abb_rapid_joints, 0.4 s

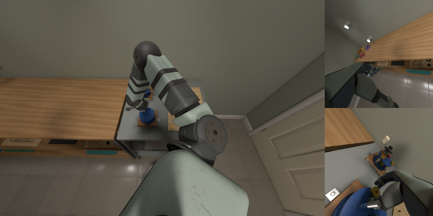R joints 115 20 13 111 46 24 45, 463 -346 90, 0 0 -100, 58 -81 0, 33, tips 12 16 105, 20 62 105, 6 62 105, -8 34 54. L joints 151 49 52 106 68 -10 -37, 511 277 422, 0 0 -100, -100 0 0, 81, tips 13 10 103, 18 -89 104, 3 -89 105, -11 -90 102. Torso joints 812. Base. Head -54 55. Camera 97 -58 734, 33 -46 -82, -81 -59 0
T_ROB_R: MoveAbsJ [115.2,20.5,13.5,110.8,45.8,23.8,44.6], vmax, fine, tool0;
T_ROB_R: g_MoveTo 33.5;
T_ROB_R: Set_thumb [11.9,15.9,104.8];
T_ROB_R: Set_index [19.7,61.7,104.7];
T_ROB_R: Set_middle [5.6,62.3,105.4];
T_ROB_R: Set_ring [-8.5,33.5,53.5];
T_ROB_L: MoveAbsJ [150.9,49.3,52.3,105.9,67.5,-9.6,-36.6], vmax, fine, tool0;
T_ROB_L: g_MoveTo 80.6;
T_ROB_L: Set_thumb [12.6,10.3,103.3];
T_ROB_L: Set_index [17.7,-89.0,104.3];
T_ROB_L: Set_middle [3.4,-89.5,105.3];
T_ROB_L: Set_ring [-10.6,-90.1,102.1];
Set_torso [812.0];
Set_base [0.0,0.0,0.0];
Set_head [-54.1,55.1];

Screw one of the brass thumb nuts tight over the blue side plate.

T_ROB_R: MoveAbsJ [116.2,21.7,11.9,112.4,42.1,26.9,38.7], vmax, fine, tool0;
T_ROB_R: g_MoveTo 33.0;
T_ROB_R: Set_thumb [13.6,16.8,104.8];
T_ROB_R: Set_index [19.6,61.6,105.7];
T_ROB_R: Set_middle [5.6,62.7,105.4];
T_ROB_R: Set_ring [-8.5,33.6,54.9];
Set_base [-0.2,0.0,0.0];
